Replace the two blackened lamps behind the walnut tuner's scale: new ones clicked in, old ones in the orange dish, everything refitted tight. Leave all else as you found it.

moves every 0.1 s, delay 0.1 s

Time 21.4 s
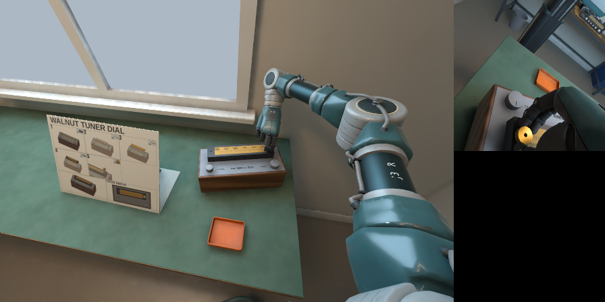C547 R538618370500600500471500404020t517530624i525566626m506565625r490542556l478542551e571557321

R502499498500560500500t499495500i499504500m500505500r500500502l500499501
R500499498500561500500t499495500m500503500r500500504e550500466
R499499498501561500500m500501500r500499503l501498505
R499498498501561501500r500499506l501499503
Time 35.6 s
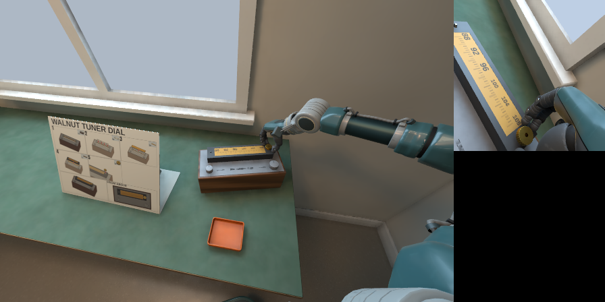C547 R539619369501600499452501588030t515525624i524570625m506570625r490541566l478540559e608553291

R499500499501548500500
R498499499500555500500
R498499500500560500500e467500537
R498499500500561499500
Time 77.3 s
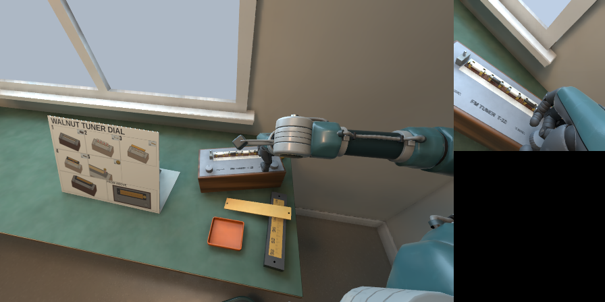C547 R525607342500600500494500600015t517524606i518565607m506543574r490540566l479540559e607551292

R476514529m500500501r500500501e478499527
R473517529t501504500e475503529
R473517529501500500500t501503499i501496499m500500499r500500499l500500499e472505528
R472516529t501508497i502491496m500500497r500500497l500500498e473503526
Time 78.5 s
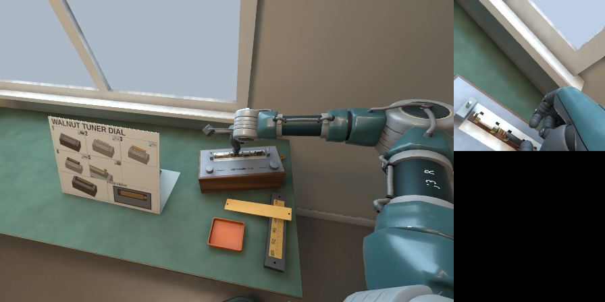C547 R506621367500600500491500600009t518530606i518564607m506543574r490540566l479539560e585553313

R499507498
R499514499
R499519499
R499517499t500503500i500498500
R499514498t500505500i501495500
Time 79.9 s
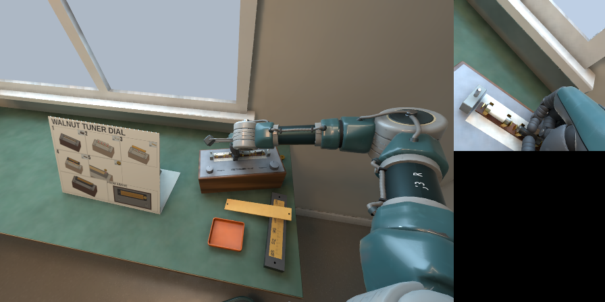C547 R506630366500600500491500600000t518536605i519556607m506543573r490540565l479539559e584558314

R499489494t501515492i503483490m500500497r500500497l501500497e503492499
R500486484m500500497r500500497l500500498
R500483469m500500497r500500497l500500498
R500482456t502516490i503484488m500500497r500500497l500500498
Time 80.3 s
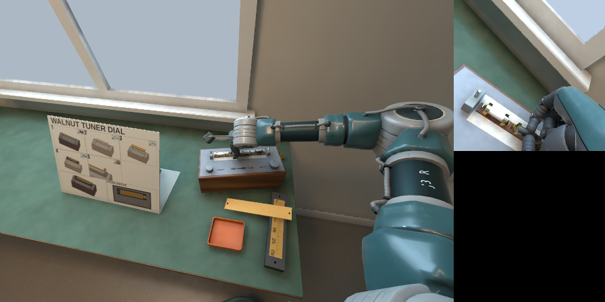C547 R506625364500600500491500600000t518537605i519555608m506543569r490540561l479539555e585554313

R500487448
R500499447m500500497r500501498l500501498e509501494
R500515449e505507496
R499527450e501513500
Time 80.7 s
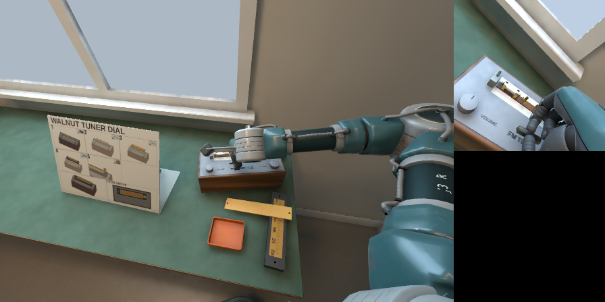C547 R506620346500600501491499600000t518537606i519555608m506544565r491540558l479540553e589554310

R499532450m500501498r499501499l500501499
R500532450
R500531450
R500532451m500501500r500501499
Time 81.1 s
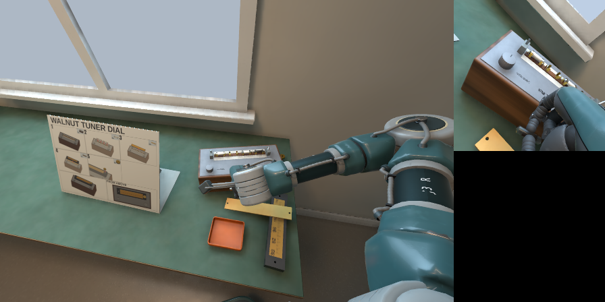C547 R506631326500600501491499600000t518537606i519555608m506544563r490541557l478541551e588561311

R499532451e486531503
R500529456e486529502
R500522465e488523501
R500514478
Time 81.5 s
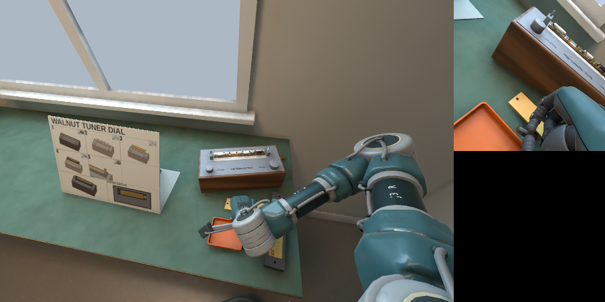C547 R507644307500600500491499600000t518537606i519555608m506545563r490542556l478541551e583574312

R499506489
R499502497499500500500
R499500499
hold
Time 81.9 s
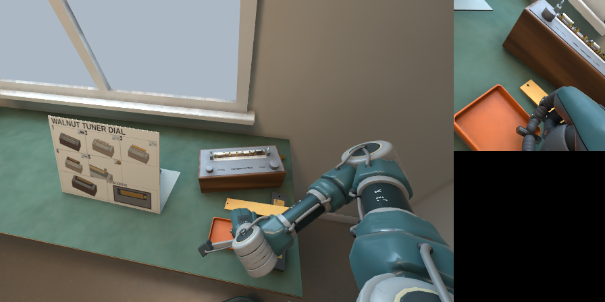C547 R507648301500600500491500600000t518537606i519555608m506545563r490542556l478541551e580578312

R500500499
R499505499
R498510498
R498514497
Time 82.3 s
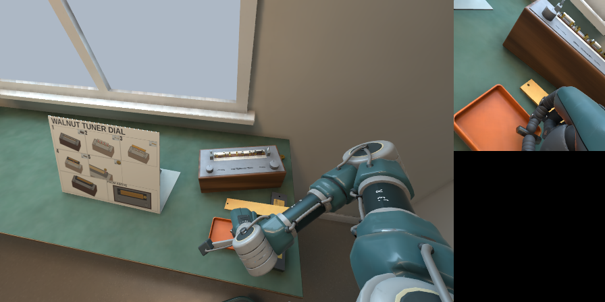C547 R507649302500600500491500600000t518537606i519555608m506545563r490542556l478541551e581578312

R498515497501500500500
R499512498
R499508499t502512493i502487491r500501500
R499505500t501504498i501495497r500501500
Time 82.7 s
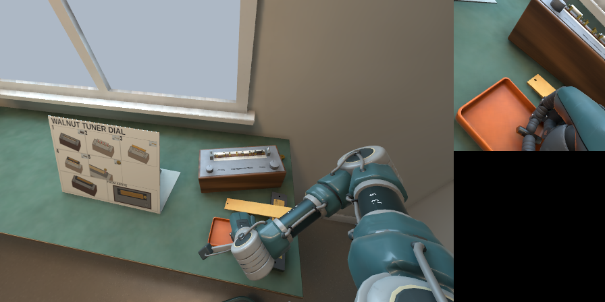C547 R506654301500600500491500600000t518537606i519555608m506545563r490542556l478541551e579582312

R499504499t500499500i500501500r500499500
Rt500499500r500499500
Rt500498500i500502500
Rt500498500i500502500
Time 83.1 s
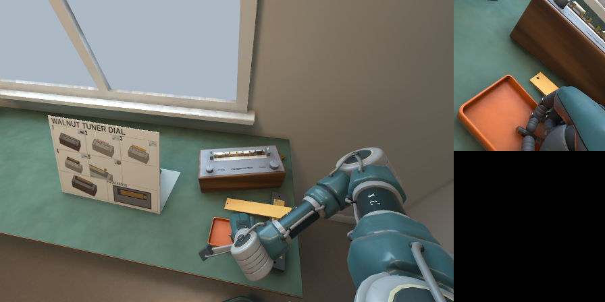C547 R506656301500600500491500600000t518535606i519556608m506545563r490542556l478541551e579583311

Rt500496500i499503499
Rt500497500i499504500m500500501r500500501l500500501
Rt500499500i499503500m500499505r500500503l500500503
Rt500501500m500498507r500499503l500499503
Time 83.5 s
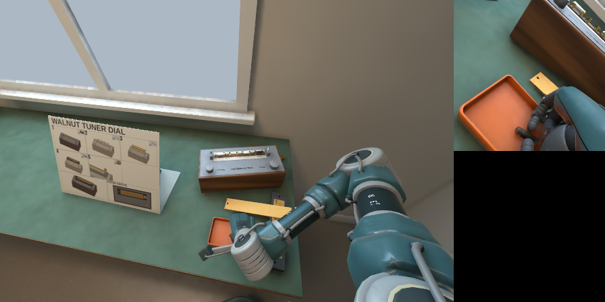C547 R506656301500600500491500600006t518532606i519560608m506545563r490542556l478541551e579583311

Rm500499505
Rm500500503r500500502l500500502
R500495499m500500501r500500502l500500502e500494502
R500489500t500498501i500502500m500500502r500499503
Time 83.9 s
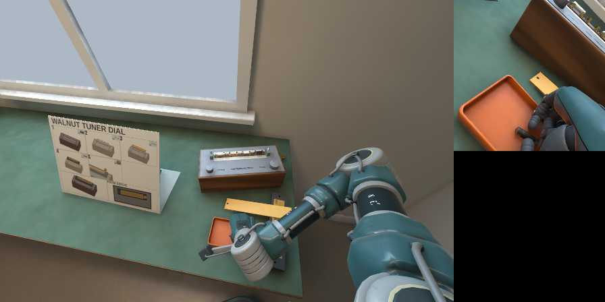C547 R506656301500600500491500600005t518533606i518561608m506544569r490541560l478540554e579583311

R502480505t500497501i500503500m500500503r500498503l500500502
R506474512m500500503r500499503
R512469524i499501500r500500503l501499503
R517469535m500500502
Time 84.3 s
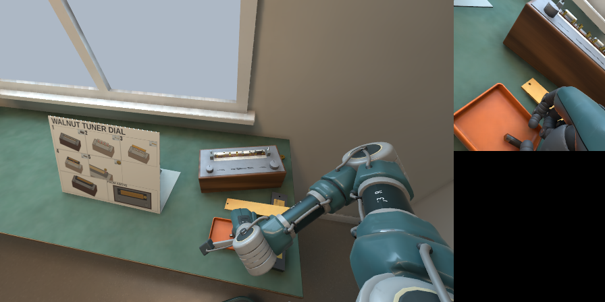C547 R508649303500600500491500600009t518530607i518564608m506544573r490539564l478540557e582578312

R520468542e538459479
R521469544e535462476
R521469544
R522469544
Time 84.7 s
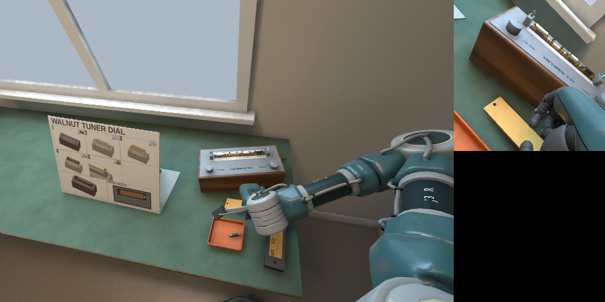C547 R515637319500600500491500600009t518530607i518564608m506543574r490540566l479539559e595562305

R522468545
R521469545
R519474546
R516480548
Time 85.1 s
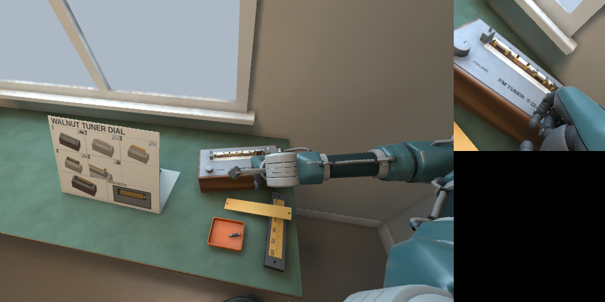C547 R524625338500600500491500600009t518530607i518564608m506543574r490540566l479539559e605555295

R512488552e497492504
R508496555e491493512
R505500548e489495514
R504501535
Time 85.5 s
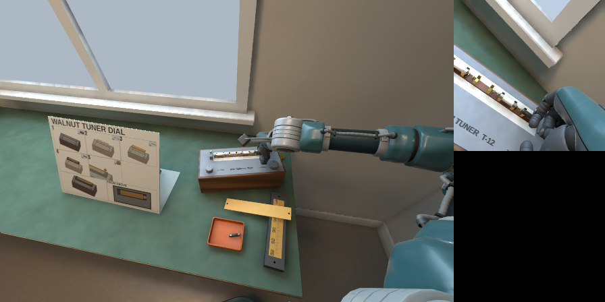C547 R529620359500600500491500600009t518530607i518564608m506543574r490540566l479539559e603552296

R502499519
hold
hold
R499500498
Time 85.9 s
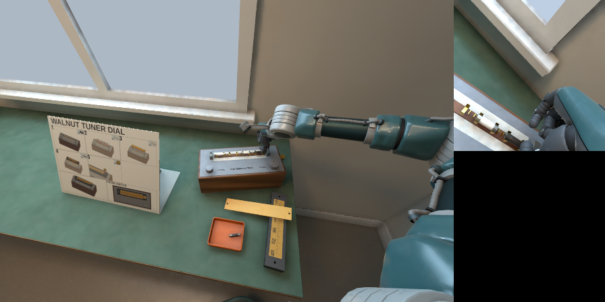C547 R531620369500600500491500600009t518530607i518564608m506543574r490540566l479539559e601551299

hold
R499503499
R499510499
R500516498
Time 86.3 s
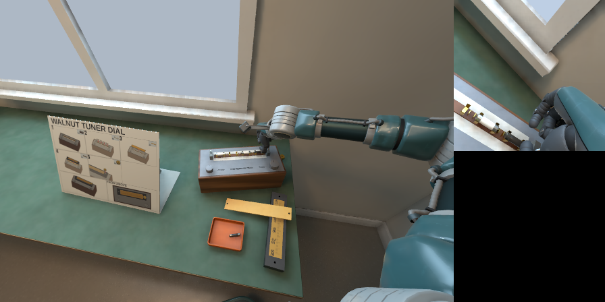C547 R530620369500600500491500600009t518530607i518564608m506543574r490540566l479539559e601551300

R500519498
R500517498t500505500i501495500
R499513499
R499508499i501494500
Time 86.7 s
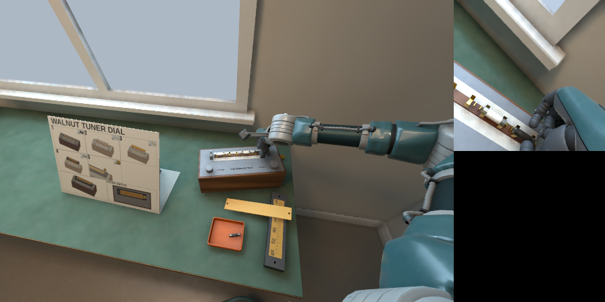C547 R531627369500600500491500600008t518531607i518563608m506543574r490540566l479539559e600554300

Ri501494500r500500501
Rt500501500i501494500
Rt500496499i500494499
Rt500500499i500498498
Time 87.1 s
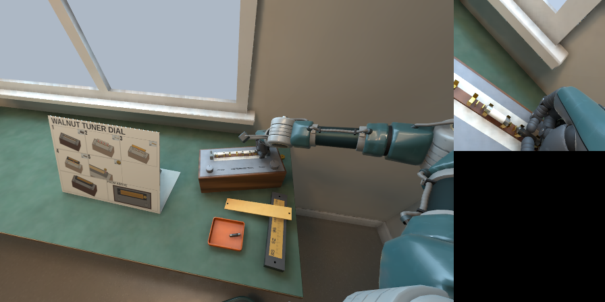C547 R531629369500600501491499600000t518535607i519556609m506544574r490540564l479539559e600554301

Rt501508496i502492494m500500498r500501500l500500499
R501500497t502515492i503486490m500500497r500501498l500500497
R501498497t502517490i503484488m500500497r500500497l501500497
R500493495t502517490i503482488m500500497r499500497
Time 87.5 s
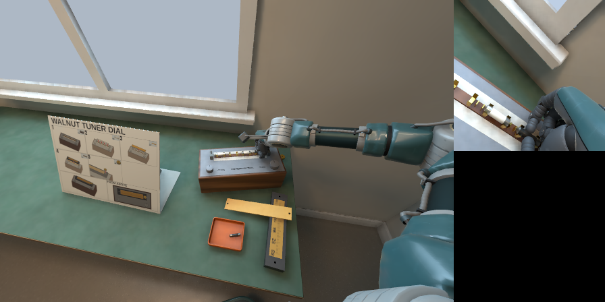C547 R531629369500600500491500600000t518535606i520555608m506544573r491541564l479539558e600554301

R499488491500500500500t502517490m500500497r499500497l501501498
R496483478m500500497r500500497l500500498
R492483464i504483488m500500497r500501497l500500498e510494488
R488484454t501515491i503485489m500500497r500501497l500500498e510495488
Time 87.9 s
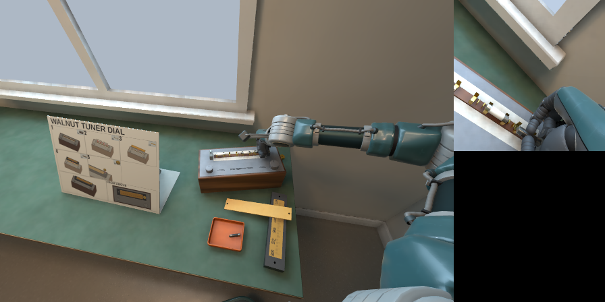C547 R530625365500600500491500600000t518536606i519554608m507544569r490541560l479540555e601553299

R486487450t502517490i504483488m500500497l500501498e508497490
R481497451t502517489i504482487m500500497r500501498l500501498
R476509453m500500497
R471521456m500501498r500501499l500501499
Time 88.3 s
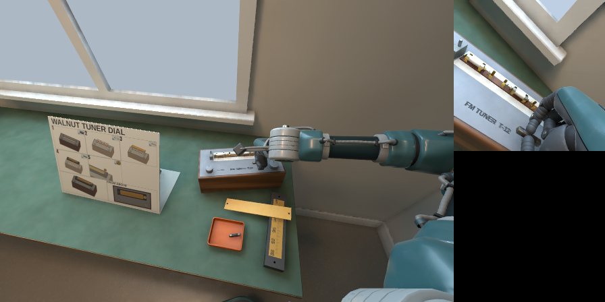C547 R525621347500600501491499600000t518536606i519554608m507544565r490542557l478541552e604553296

R469525459
R468527460t501517490i504483488m500501499e471516528
R468528459t501512493i503487491r499501499l500501499e466518530
R468528458t500509495i502489493
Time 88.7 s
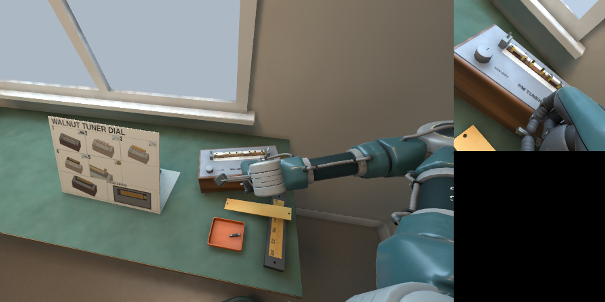C547 R513630330500600500491500600000t518536606i519554608m507545563r490542556l478542551e595558305

R468528459t500508496i502491494
R468527459
R469528460e451535519
R473523465
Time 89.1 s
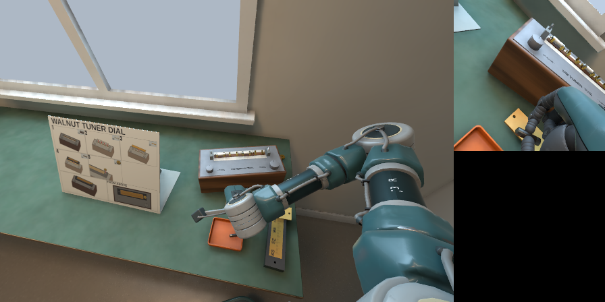C547 R501641314500600500491500600000t518535606i520554609m507545562r489543555l478542550e578569316

R480517474
R489509485
R496504493
hold
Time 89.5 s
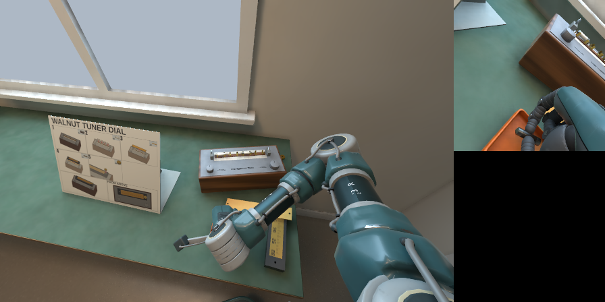C547 R493648303500600500491500600000t518535606i520554609m507545562r489543555l478542550e564580319

hold
hold
R499505500
R499511500
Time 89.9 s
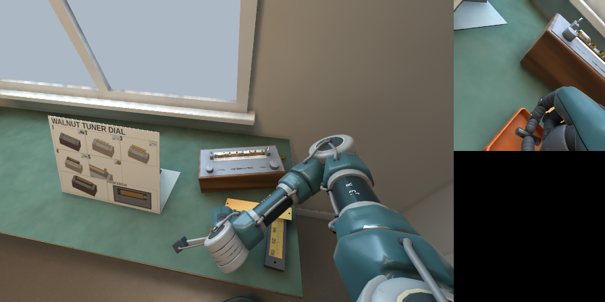C547 R493649303500600500491500600000t518535606i520554609m507545562r489543555l478542550e564580319

R499515499
R499514499
R499511499
R500508499t501506497i501493496
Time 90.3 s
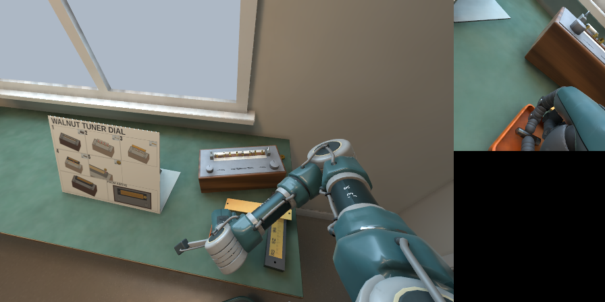C547 R493654303500600500491500600000t518535606i520554609m507545562r489543555l478542550e563583319

R500505499t500502499i500497499e499499501
R499504499t500499500i500501500e499499501
Rt500499500
Rt500498500i500502500
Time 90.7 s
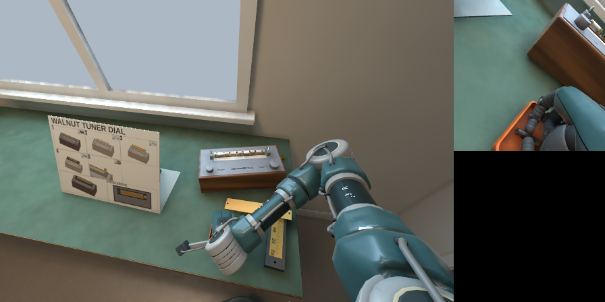C547 R493656303500600500491500600000t518534606i520555609m507545562r489543555l478542550e563584319

Rt500497500i500503500
Rt500495501i499505500
Rt500498500i499506499m500499503r500498502l500499501
Rm500499505r500498504l500500502
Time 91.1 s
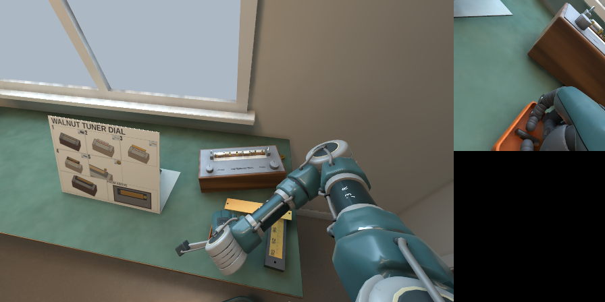C547 R493656303500600500491500600007t518530607i520559609m507545563r489543555l478542550e563584318

Ri499503500l500500502
Rl501500501
R500499499i499502501l501499501
R500493499
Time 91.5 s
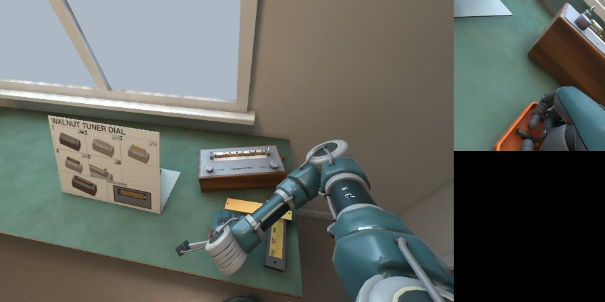C547 R493656303500600500491500600006t518532606i519561608m507544567r490541559l478542553e563584318

R500486500t500498500i499503500m500500502r500500502l501498502
R503477506500498500500t500499500i500501499m500499504r500500503l501499503
R509470514499497499500t500501500i500500499m500500505r500500503l500500503e522471501
R517465525498495499500t500501500m500500504r500501503l500500503e539456497
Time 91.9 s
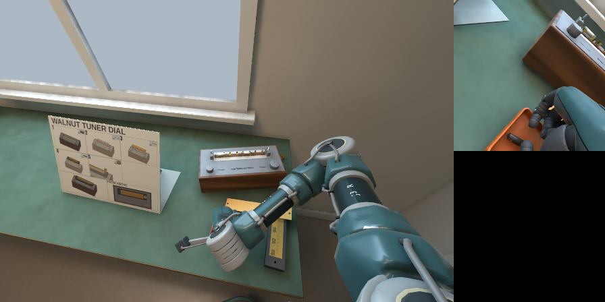C547 R494650305500600500490500599008t518530606i518564608m507543570r490541562l479540555e565581319

R523463534497493499500r500500502
R526463539497492499500m500500502r500500502l500500502
R527463540497491499500l500500501
R527466541497491499500r500499501
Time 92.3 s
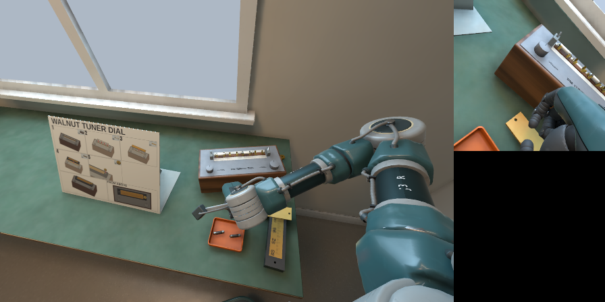C547 R503636319502600496480504598007t518531606i518563608m507544574r490541564l478540558e582564315

R528470543497491499500r500499501l501499501
R530478545497491499500
R531484548497491499500r500500501e523485475
R532487549497492499500
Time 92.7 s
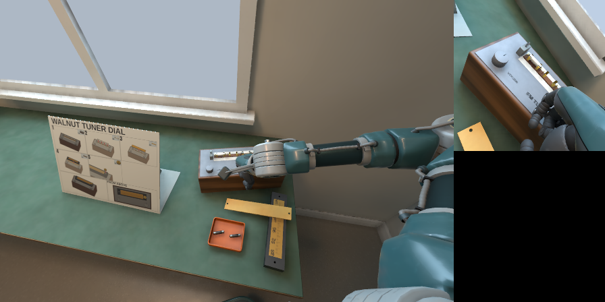C547 R515625337504600492468509594007t518531606i518563608m507544574r490540566l479539559e598553302

R532487549497492498500
R533488548497491498500
R533488548497491499500
R533488548498491499500
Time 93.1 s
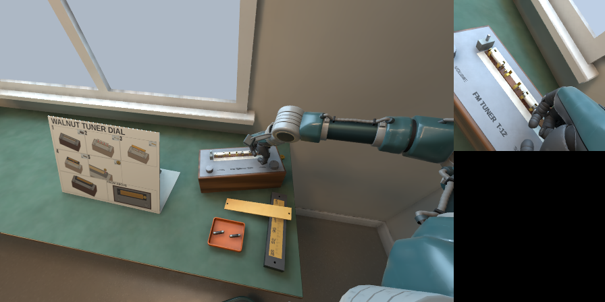C547 R528620357507599487457514589007t518531606i518563608m507544574r490540566l479539559e603549297

R532487548498491499500
R532487548498491498500e488494513
R531488547497491498500
R525489539498493499500
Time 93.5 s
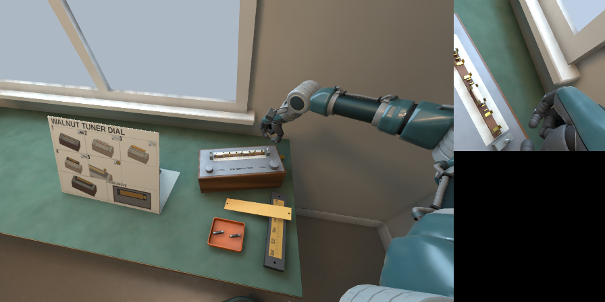C547 R541616376510598484447519583007t518531606i518563608m507544574r490540566l479539559e600548299

R518493527499495499500
R510495514500497499500
hold
hold
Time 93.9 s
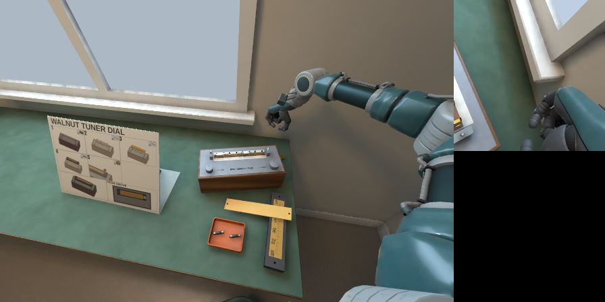C547 R548613386512598483442521579007t518531606i518563608m507544574r490540566l479539559e595547304

hold
hold
B500501501
B502508508
B506522522
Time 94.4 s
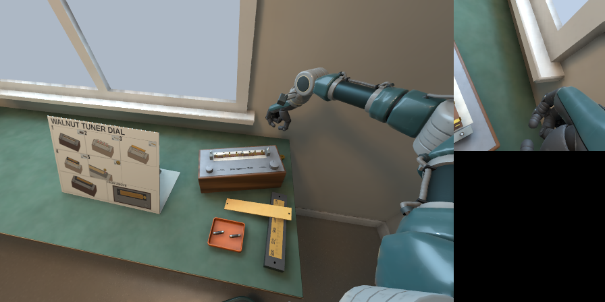C547 R548613387512598483442521579007t518531606i518563608m507544574r490540566l479539559e595547305

B511538538
B514551551
B515558557
B515560558
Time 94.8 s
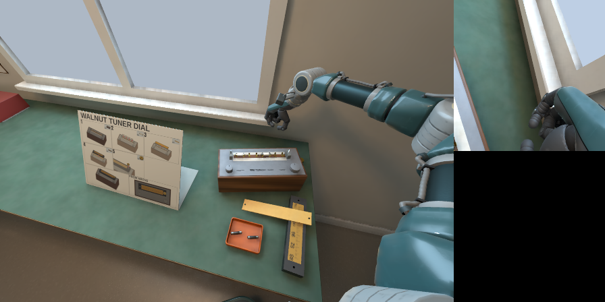C547 R546613387512598483442521579007t518531606i518563608m507544574r490540566l479539559e593547305

B514554552
B511544543
B507529529
B504513514
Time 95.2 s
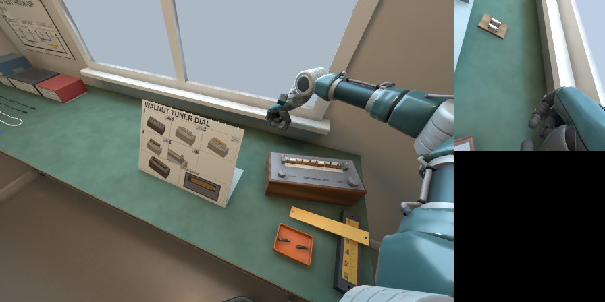C547 R549613386513598483442521579007t518531606i518563608m507544574r490540566l479539559e597547304

B506505508
B516506516
B529515531
B540523544
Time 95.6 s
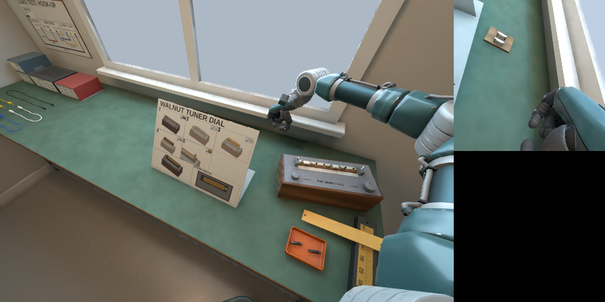C547 R549613387512598483443520579007t518531606i518563608m507544574r490540566l479539559e594548306

B546528551
B548530553
B546528551
B541525545
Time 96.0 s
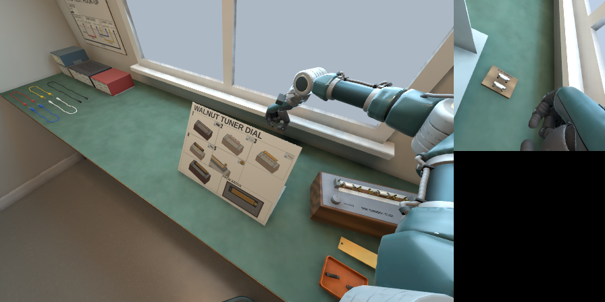C547 R547613387513598483442521579007t518531606i518563608m507544574r490540566l479539559e595547305

B533519536
B522513524
hold
hold
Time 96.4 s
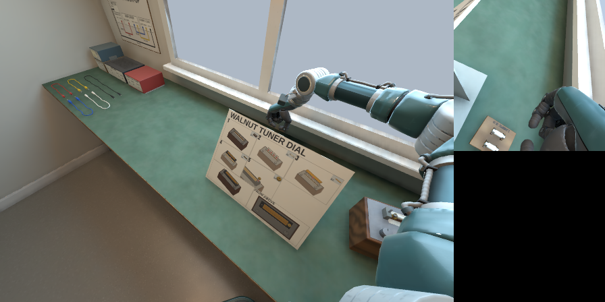C547 R549613386513598483442521579007t518531606i518563608m507544574r490540566l479539559e597547303

hold
hold
hold
hold
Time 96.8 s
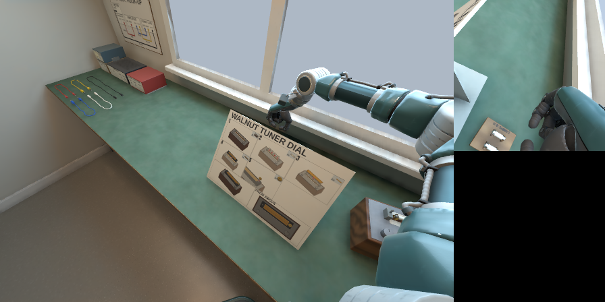C547 R548613386512598483442521579007t518531606i518563608m507544574r490540566l479539559e595548305

hold
hold
hold
hold
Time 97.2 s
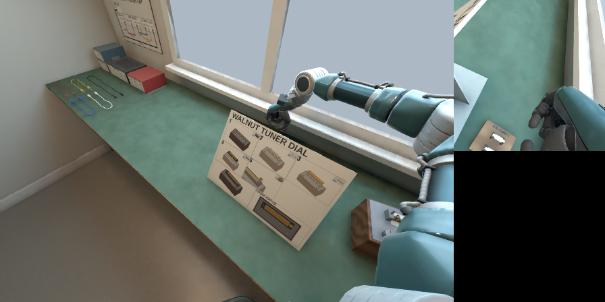C547 R548613386512598483442521579007t518531606i518563608m507544574r490540566l479539559e595547304

hold
R503509503
R508520507
R512532512
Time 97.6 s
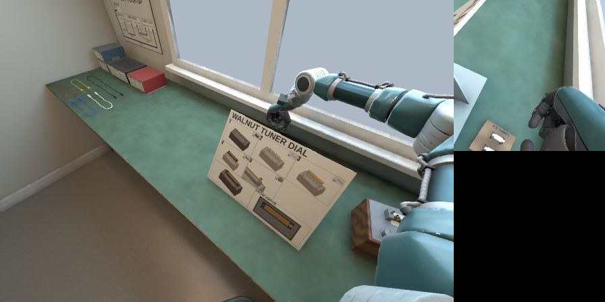C547 R548614387512598483442521579007t518531606i518563608m507544574r490540566l479539559e595548305

R513538513
R510543509
R504544503501499500500e490518508
R497540495
